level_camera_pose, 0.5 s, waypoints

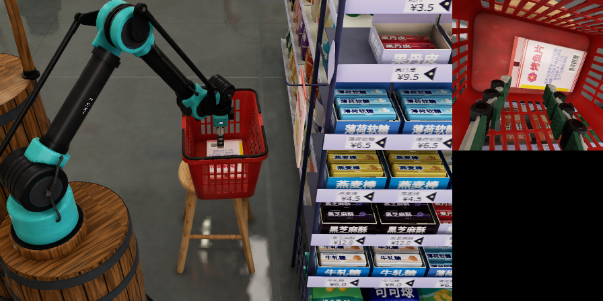R -29 1159 1485, -1 97 25, -4 -25 97, 47. Camera 1826, 0 63 77, 100 1 0
R493790621499597525496475597047

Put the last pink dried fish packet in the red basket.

R498755608501598519521481596043
